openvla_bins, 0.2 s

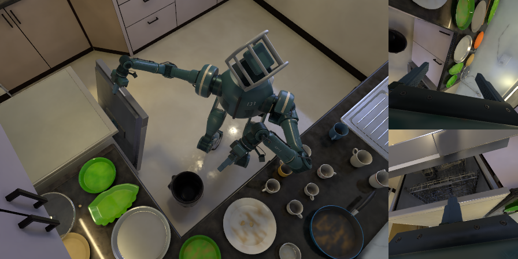R -478 -230 1517, -47 69 55, 62 70 -34, 0. L 135 154 1087, -61 69 38, -44 9 -89, 110. Base. Camera 2158, 0 -43 -90

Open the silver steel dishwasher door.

128 135 144 128 128 128 0 128 135 144 128 128 128 255 128 128 128
